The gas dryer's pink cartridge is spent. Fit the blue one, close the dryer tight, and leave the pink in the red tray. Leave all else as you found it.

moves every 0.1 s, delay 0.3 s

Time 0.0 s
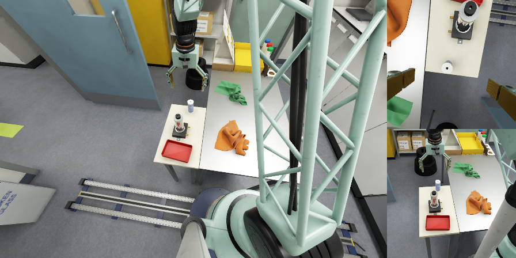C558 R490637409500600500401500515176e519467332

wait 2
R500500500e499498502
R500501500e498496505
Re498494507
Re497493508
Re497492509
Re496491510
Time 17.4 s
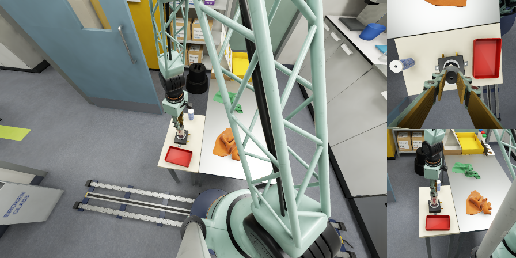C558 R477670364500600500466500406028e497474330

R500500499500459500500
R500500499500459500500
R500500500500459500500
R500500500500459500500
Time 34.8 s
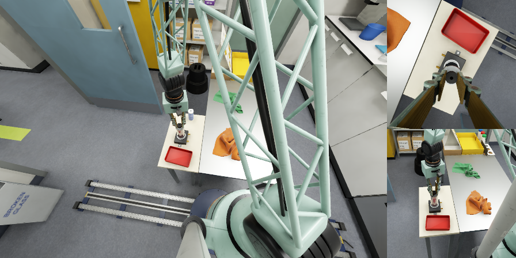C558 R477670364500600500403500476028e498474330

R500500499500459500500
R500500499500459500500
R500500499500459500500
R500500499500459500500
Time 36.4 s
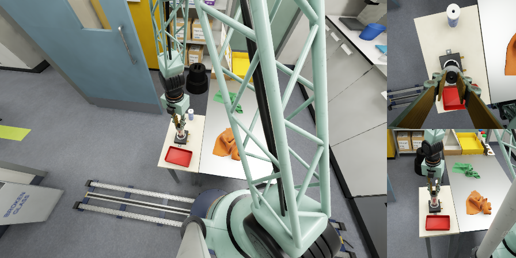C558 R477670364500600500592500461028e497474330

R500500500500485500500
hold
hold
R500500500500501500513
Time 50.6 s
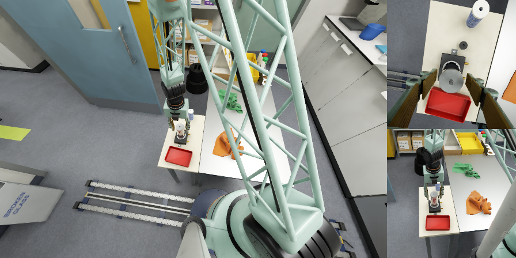C558 R477681364500600500599500489080e493483338

R500500500500500500460
R500500500500500500490
R500500500500500500490
R500500500500500500490
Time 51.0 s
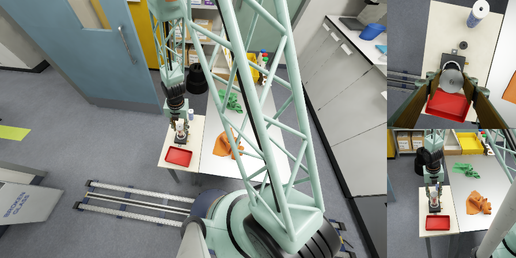C558 R477681364500600500599500489055e493482338

hold
hold
hold
hold
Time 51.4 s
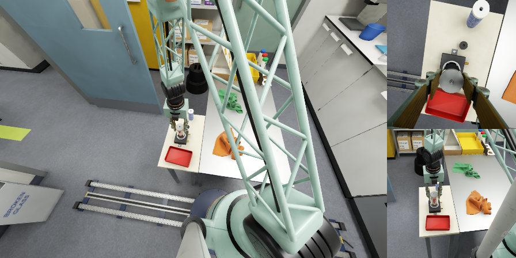C558 R477681364500600500599500489055e493483338

R500488500
R500475500
R500460500
R500452500
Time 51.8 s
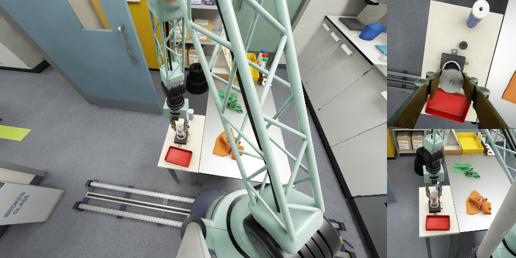C558 R477681363500600500599500489055e493482338

R500447500
R500446500
R500448501
R499453502
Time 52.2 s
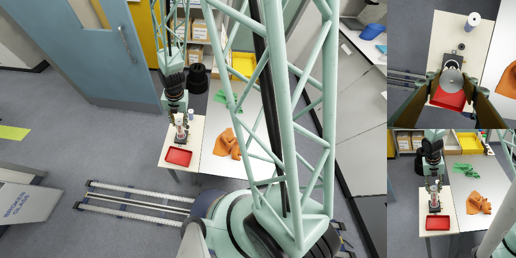C558 R477663364500600501599501489055e499471327

R496469512
R493489522
R492515527
R492534528500501500500
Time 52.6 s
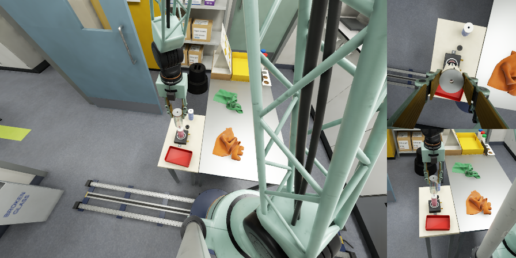C558 R477642365499600501599501489055e509458312

R492544529502502500500
R492545528
R491546529502502501500
R492546529
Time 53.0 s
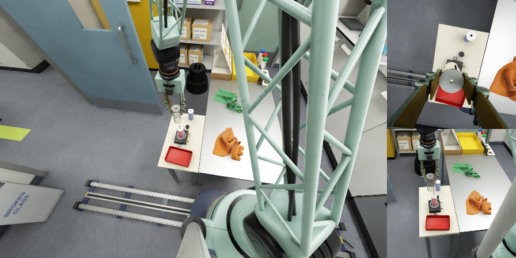C558 R474650376501600498599499488055e506463320

R494546524502501501500
R495543516
R497534508
R499524503
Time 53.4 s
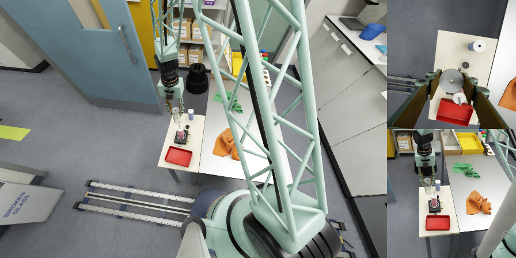C558 R470670388501600497599499486055e498480337

R500511500
hold
hold
hold
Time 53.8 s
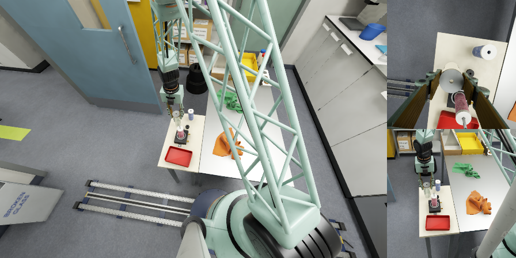C558 R469682391500600499599499486055e493491347

R500501500
hold
R500501500
hold
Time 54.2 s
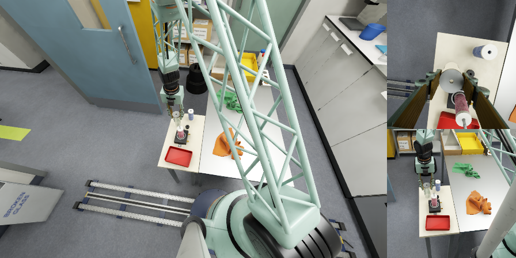C558 R469683391500600500599500486055e493492347

hold
hold
R500504500
R500509500
R500511500
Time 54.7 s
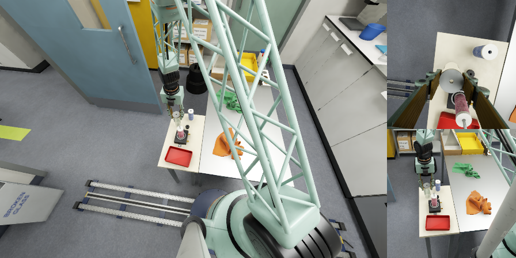C558 R469684391500600500599500486055e493492348

R500509500
R500507500
R500505500
R500502500
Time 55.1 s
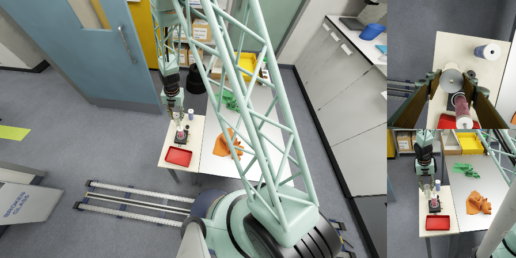C558 R469687391500600499599500486055e492494349

R500502500500500500525
hold
hold
R500502500
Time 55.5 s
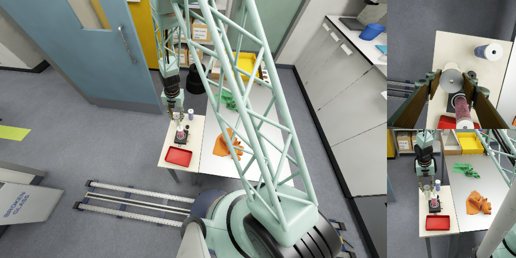C558 R469689391500600500599500486055e492496350

hold
hold
hold
hold
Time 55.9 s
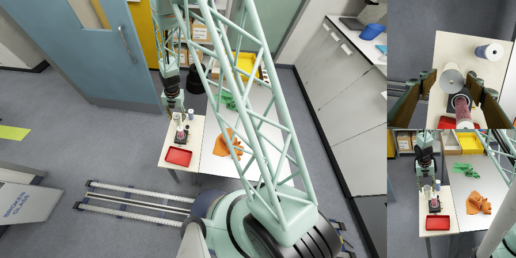C558 R469689391500600500599500486080e491496351

hold
hold
R500499500
hold
R500499500
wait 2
R500489499
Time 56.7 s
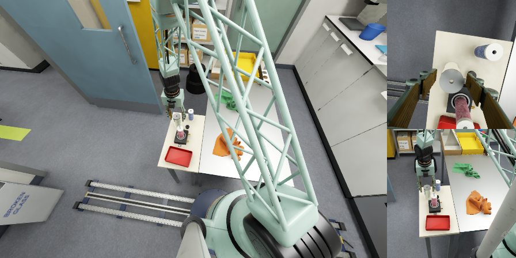C558 R469689391500600500599500486080e492496351

R501477497
R503465491
R505462483500500500488
R508464472500499500500
R511470462500498500500
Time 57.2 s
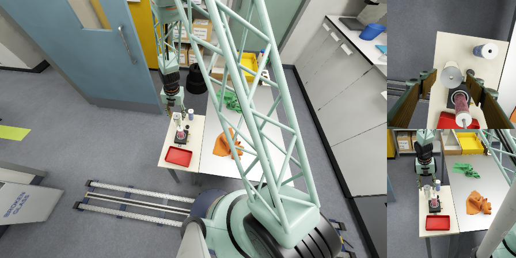C558 R470682390500600500599500486080e493492348

R512482458499498499500
R512494459498498499500
R510513467
R507529476498499499500
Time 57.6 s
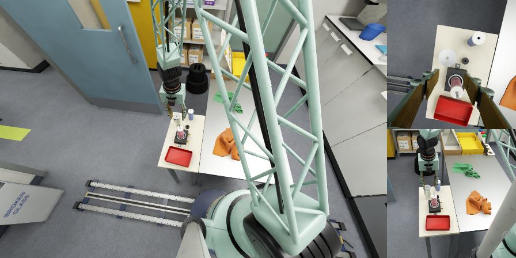C558 R473669379499600502599501487068e498477335

R503537487
R501535495
R501527500
R500520501
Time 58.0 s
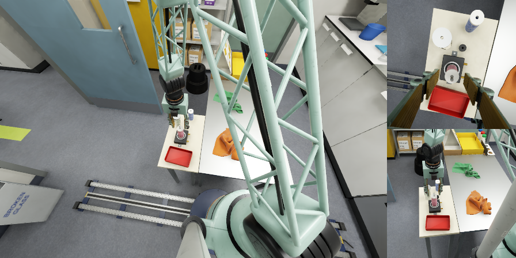C558 R477675364500600501599500490068e496476332

R500510500
R500503500
hold
R501500499500500500460
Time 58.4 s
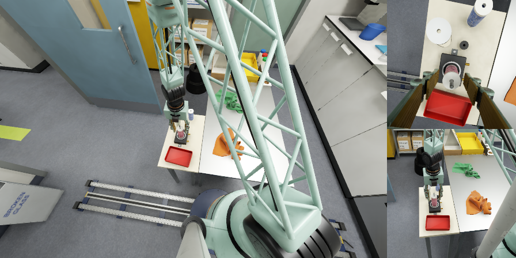C558 R477686364500600500599500489068e491486340

R500501500500500500460
R500500500500500500460
R500500500500500500460
R500500500500500500460
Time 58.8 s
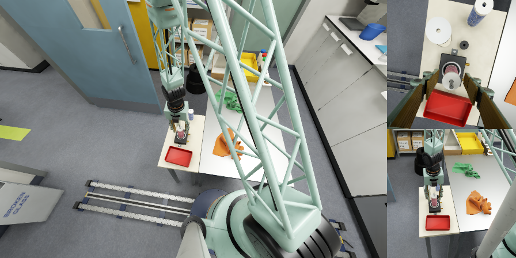C558 R477686364500600500599500489068e491487341

R500500500500500500460
R500500500500500500490
R500500500500500500490
R500500500500500500490
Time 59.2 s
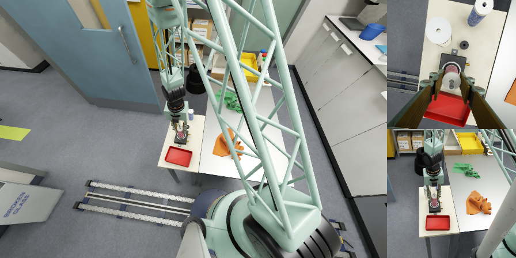C558 R477686364500600500599500490041e491487341

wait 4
R500489500
R500476500
R500462499
R500454500
R500449500
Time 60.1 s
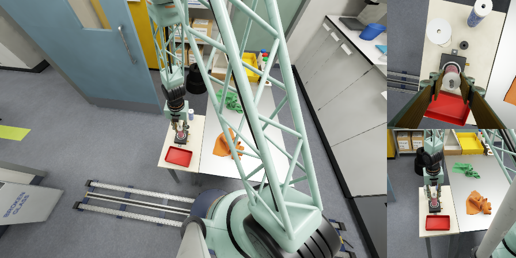C558 R477683363500600500599500490041e492485340

R500447500
R500448501
R500450500
R499457495
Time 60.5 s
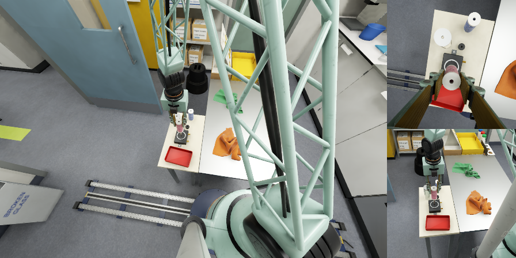C558 R477663363500600501599500490041e499471327

R499468488499499500500
R498490479500498500500
R497512472499496500500
R496527466499495500500
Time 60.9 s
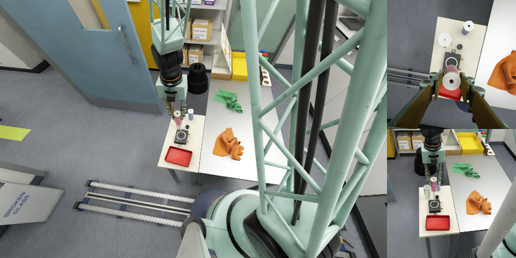C558 R477643362500600501599500490041e508458312

R497532462499494500500
R497534460499494500500
R498536461499494500500
R498537463499494500500
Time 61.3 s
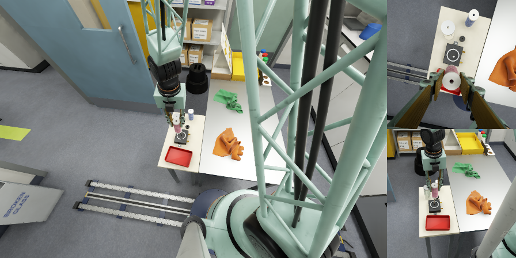C558 R476649349500600501600500496041e506457307

R498538465499494501500
R499539473498496500500
R500540484
R500532494499499500500
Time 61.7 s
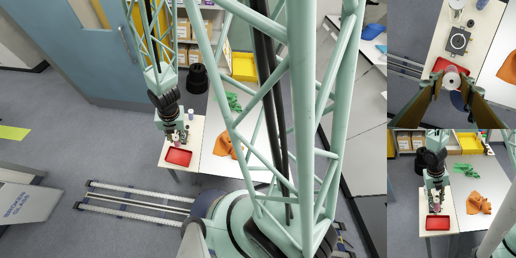C558 R475665333500600501600500505041e493464311

R500522498500500500500
R500510498
hold
hold
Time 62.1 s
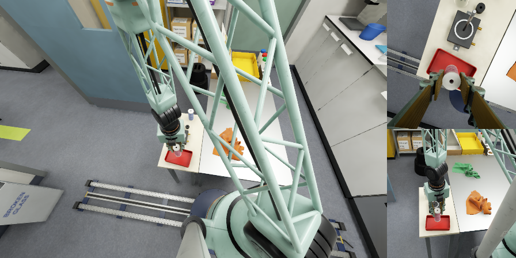C558 R474680326500600500600500508041e479477321

hold
R500509501
R501517500
R500520501
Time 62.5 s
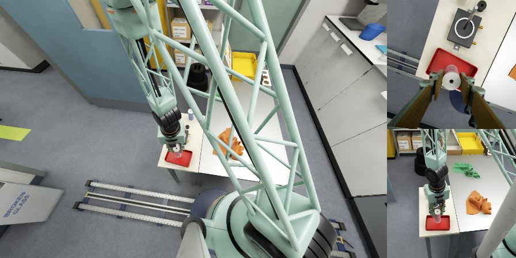C558 R474682326500600500600500508041e477480323

R500517500
R500513500
R500510500
R500505500
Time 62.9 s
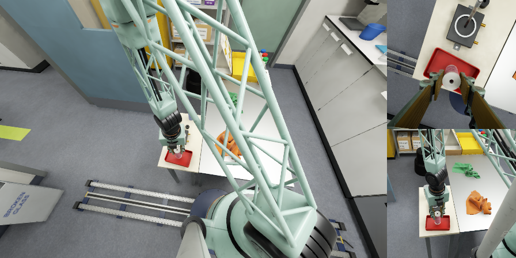C558 R474689326500600500600500508041e474485327

R500502500500500500527
hold
R500501499
hold
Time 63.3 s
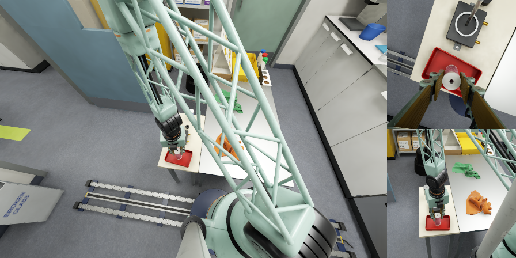C558 R474693326500600500600500508041e471490330

R500500500
hold
hold
hold
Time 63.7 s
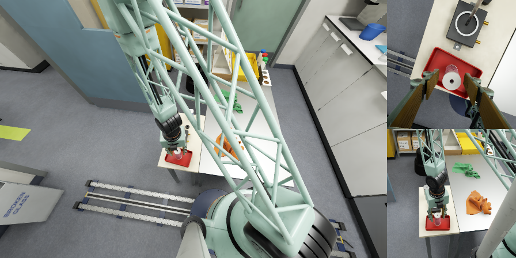C558 R474693326500600500600500508068e471490330

R500489500
R501476502
R503463507
R504459515
R507462527500503500500
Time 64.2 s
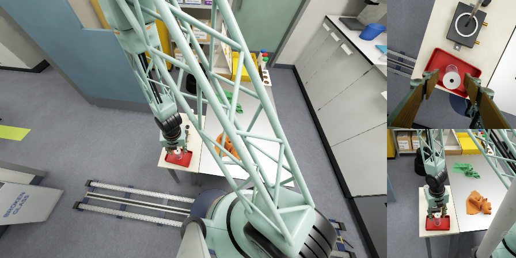C558 R474691326500600500600500508068e472489329

R509469538500506500500
R511480548499507500500
R513488551499508499500
R513492553500508499500
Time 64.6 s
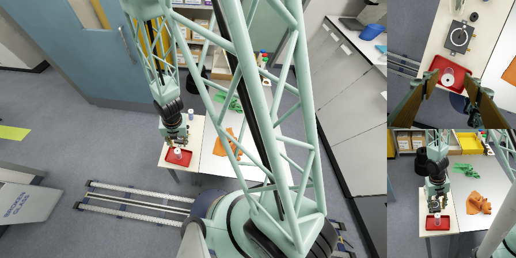C558 R477673335499600501600500505068e486473321

R513493553501508499500
R514493554502508499500
R514494554502508499500
R514494553502508499500
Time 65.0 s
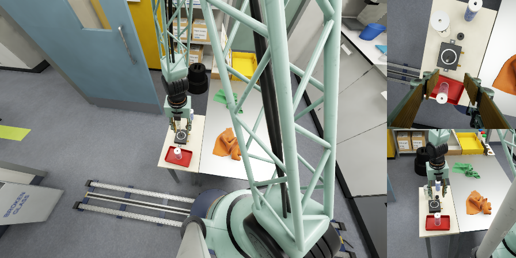C558 R482668356499600498600500493068e499470326

R514494553502507499500
R514494553502507499500
R513495552502508499500
R512503549502508500500
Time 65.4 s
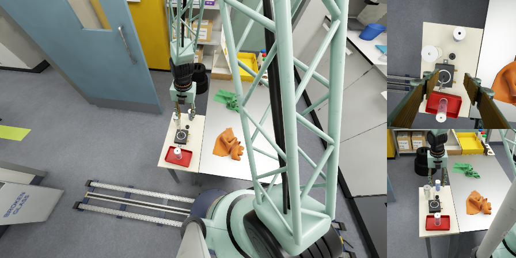C558 R488664379500600498598500482068e508473334

R511514543502506500500
R509528531
R505536518503501499500
R502533508
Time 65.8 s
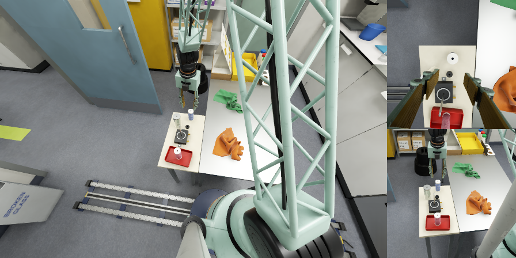C558 R493664400499600498596500471068e514478343

R500524503
R500512500502500500500
hold
hold
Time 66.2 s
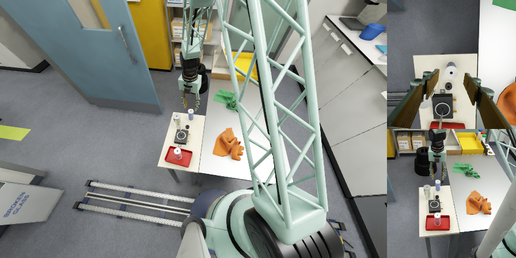C558 R495677407500600498595499469068e514489354

hold
R500508500
R500515500
R500522500
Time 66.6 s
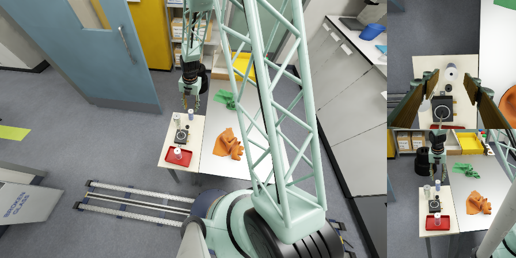C558 R495679407500600500595500469068e513490355

R500524500
R500523500
R499519501
R500512499
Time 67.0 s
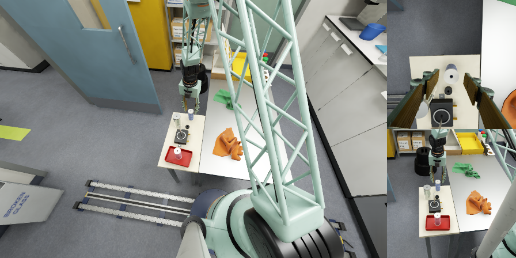C558 R495686407500600499595500469068e512494358

R500506500
R500502500
hold
R500500500500500500460
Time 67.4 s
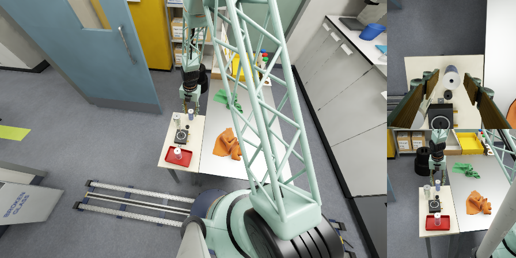C558 R495693407500600499595500469068e510501362

R500500500500500500460
R500500500500500500460
R500500500500500500460
R500500500500500500460
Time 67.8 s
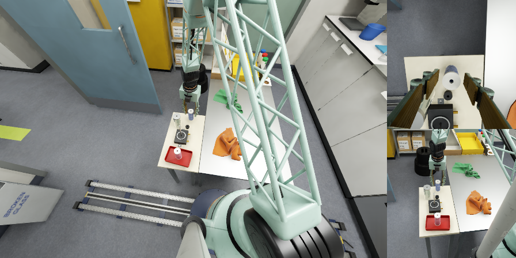C558 R495694407500600500595500469068e510501363

R500500500500500500460
hold
hold
R500489499
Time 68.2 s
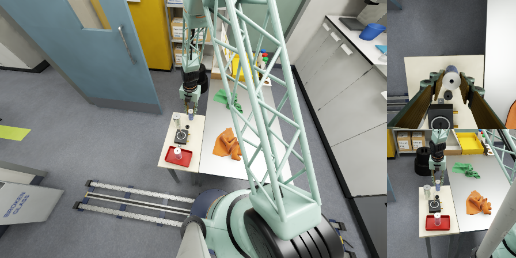C558 R495694407500600500595500469040e510501363

R499476497
R496463490500499500500
R493458481500497500500
R489458471499496500500
R486461464499495499500
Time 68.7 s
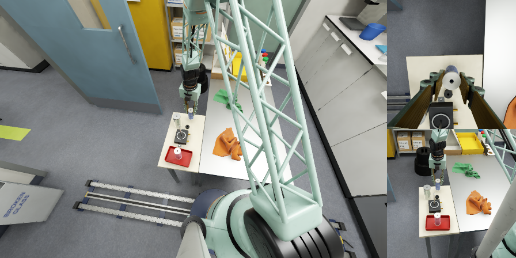C558 R494689407500600500595500469040e511497360

R484465462498494499500
R484465461497494499500
R485464462497494500500
R485465462498494500500
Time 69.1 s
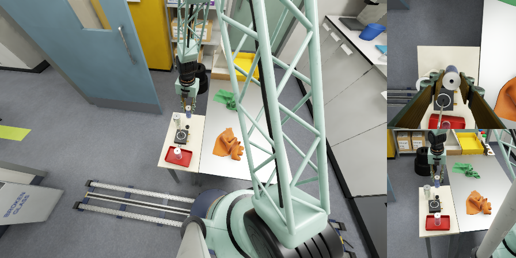C558 R490671396500600502597501474040e510481345

R485466462498495500500
R486469464498495500500
R488478469497496500500
R490489475497497500500
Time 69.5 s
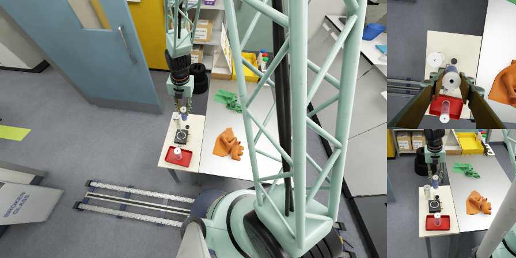C558 R483656379500600502599500483040e508467327

R493503485
R497513493
R499512499499500501500
hold
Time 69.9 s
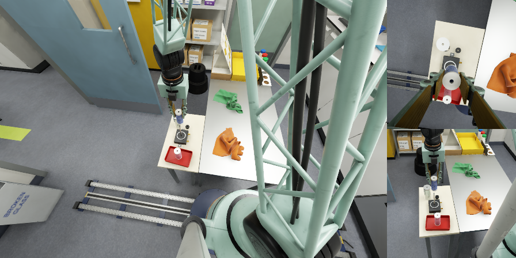C558 R478646366501600501599500489040e508459314

hold
hold
R500503500
R500505500
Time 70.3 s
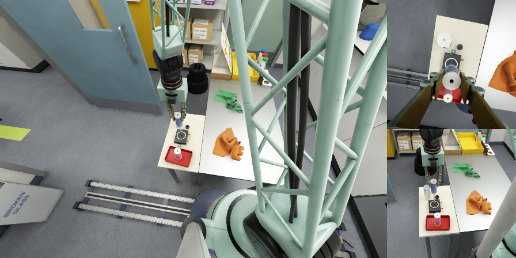C558 R477650364500600500599500489040e506461316

R500507500
R500508500
R500512500
R500516500
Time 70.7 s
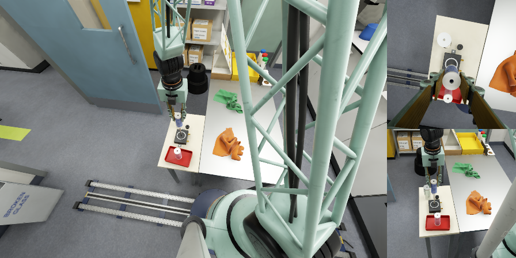C558 R477651364500600500599500489040e506462317

R500523500
R500529500
R500535500
R500537499
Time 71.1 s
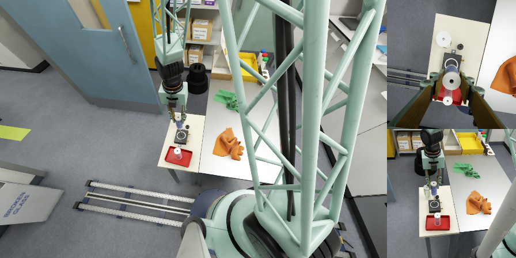C558 R477656364500600500599500489040e503465321

R500536499
R500533500
R500527500
R500522500
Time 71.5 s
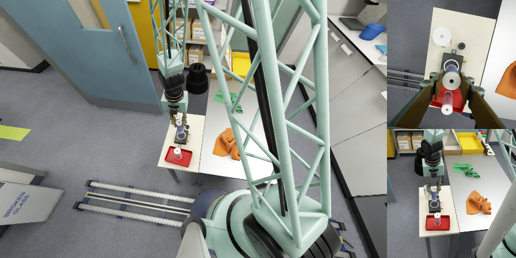C558 R477671364500600499599500489040e497475331

R500516499
R500510500
R500504500
R500501500
